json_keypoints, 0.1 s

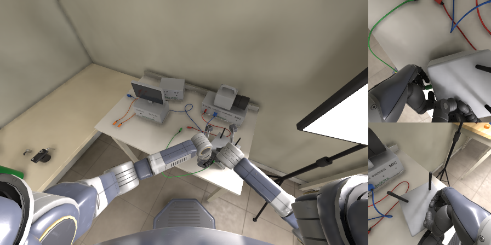R 383 -187 113, 46 35 -82, -1 -92 -39, 3, tips 17 33 106, 18 60 108, 6 43 74, -9 41 66, -21 39 60. L 345 -157 54, -20 -74 -64, -28 -58 77, 12, tips 17 -28 107, 18 -66 108, 6 -43 74, -10 -40 65, -21 -39 60. Base. Head 0 56. Camera 101 1 777, 56 0 -83, 0 -100 0
{"right": {"points": [328.3, -228.4, 211.4, 383.1, -176.0, 117.7, 382.9, -197.6, 108.4], "thumb": [17.5, 33.0, 106.3], "index": [18.1, 59.8, 107.8], "middle": [6.4, 43.1, 74.3], "ring": [-9.5, 40.6, 65.9], "little": [-21.5, 39.0, 60.1]}, "left": {"points": [369.2, -68.0, 130.3, 340.4, -166.6, 66.3, 349.4, -148.0, 41.6], "thumb": [17.1, -27.6, 106.7], "index": [17.6, -66.4, 107.9], "middle": [6.3, -43.1, 73.7], "ring": [-9.9, -40.3, 65.5], "little": [-21.5, -38.8, 59.6]}, "base": [0.0, 0.0, 0.000], "head": [0.002, 0.978]}

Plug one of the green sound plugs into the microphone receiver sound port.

{"right": {"points": [328.1, -230.3, 198.9, 381.9, -171.8, 107.6, 381.4, -200.0, 94.5], "thumb": [17.0, 32.7, 105.9], "index": [12.1, 75.6, 112.8], "middle": [6.2, 43.3, 74.6], "ring": [-9.5, 40.6, 65.8], "little": [-21.3, 39.0, 60.1]}, "left": {"points": [372.0, -62.1, 136.0, 343.2, -160.8, 72.0, 352.2, -142.1, 47.2], "thumb": [16.7, -27.8, 106.3], "index": [17.6, -66.3, 108.0], "middle": [6.3, -43.1, 73.8], "ring": [-9.9, -40.4, 66.2], "little": [-20.6, -39.2, 59.8]}, "base": [0.1, 0.0, 0.000]}
